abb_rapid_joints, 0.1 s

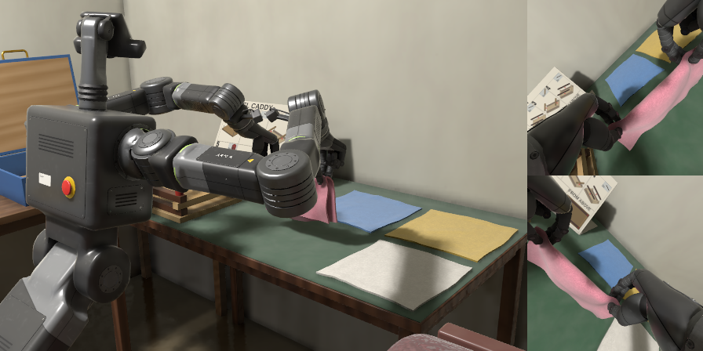R joints 127 92 -100 123 -97 72 -154, 426 -385 938, 0 0 -100, 99 13 0, 2, tips 16 41 123, 23 59 125, 8 58 124, -10 43 56, -22 42 51. L joints 110 -10 -86 90 63 -90 87, 436 -196 929, 0 0 -100, -98 22 0, 2, tips 16 -41 122, 22 -58 125, 5 -57 124, -10 -43 56, -22 -42 51. Torso joints 181. Base. Camera -675 -1133 1349, 73 62 -29, 64 -77 -3
T_ROB_R: MoveAbsJ [126.9,91.8,-99.8,123.4,-96.8,71.6,-154.0], vmax, fine, tool0;
T_ROB_R: g_MoveTo 2.0;
T_ROB_R: Set_thumb [16.1,41.3,122.5];
T_ROB_R: Set_index [22.6,58.5,125.2];
T_ROB_R: Set_middle [7.6,58.1,124.2];
T_ROB_R: Set_ring [-10.1,42.7,55.7];
T_ROB_R: Set_little [-22.0,41.9,51.1];
T_ROB_L: MoveAbsJ [110.2,-10.1,-86.3,89.8,63.3,-90.1,87.3], vmax, fine, tool0;
T_ROB_L: g_MoveTo 1.9;
T_ROB_L: Set_thumb [15.6,-40.9,122.4];
T_ROB_L: Set_index [22.4,-58.3,124.6];
T_ROB_L: Set_middle [4.8,-57.3,124.1];
T_ROB_L: Set_ring [-10.0,-43.3,56.2];
T_ROB_L: Set_little [-21.7,-42.1,50.9];
Set_torso [180.9];
Set_base [0.0,0.0,0.0];

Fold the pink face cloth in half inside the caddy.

T_ROB_R: MoveAbsJ [127.5,85.9,-99.3,124.5,-97.6,72.8,-146.9], vmax, fine, tool0;
T_ROB_R: g_MoveTo 0.0;
T_ROB_R: Set_thumb [18.4,64.6,111.4];
T_ROB_R: Set_index [20.6,43.6,119.2];
T_ROB_R: Set_middle [5.9,46.0,118.3];
T_ROB_R: Set_ring [-10.3,43.0,55.3];
T_ROB_R: Set_little [-21.4,41.1,51.5];
T_ROB_L: MoveAbsJ [113.5,-4.0,-87.7,94.4,67.0,-87.8,86.7], vmax, fine, tool0;
T_ROB_L: g_MoveTo 0.0;
T_ROB_L: Set_thumb [18.9,-63.3,111.5];
T_ROB_L: Set_index [20.8,-45.5,119.6];
T_ROB_L: Set_middle [4.9,-45.2,118.0];
T_ROB_L: Set_ring [-10.3,-42.7,56.7];
T_ROB_L: Set_little [-21.4,-42.1,50.9];
Set_base [-0.1,0.0,0.0];
